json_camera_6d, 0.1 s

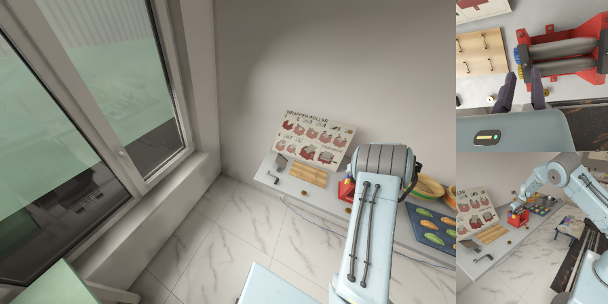R 649 123 752, 24 38 90, 89 30 -36, 27. Base. Camera 750, 0 -74 -67
{"arm": {"position": [0.649, 0.123, 0.752], "rotation": [0.400, -0.878, 0.262, 0.886, 0.297, -0.357], "gripper": 0.027}, "base": [0.000, 0.000, 0.000]}

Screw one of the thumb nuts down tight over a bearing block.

{"arm": {"position": [0.641, 0.127, 0.736], "rotation": [0.213, -0.909, 0.358, 0.952, 0.111, -0.284], "gripper": 0.027}, "base": [0.000, 0.000, 0.000]}
